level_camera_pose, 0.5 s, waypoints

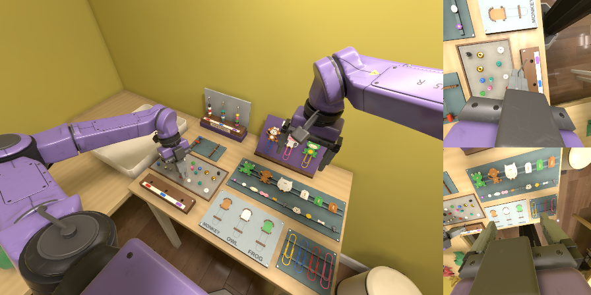R 199 370 312, 0 100 0, 85 0 -53, 94. L -135 569 395, 23 91 -35, -76 -5 -64, 1. Base. Camera 657, 0 74 68, 100 0 0
R550593328500600500585500447094 L466642349523591465424495436001 B500500500

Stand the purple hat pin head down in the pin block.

L463642336539572443418500443000
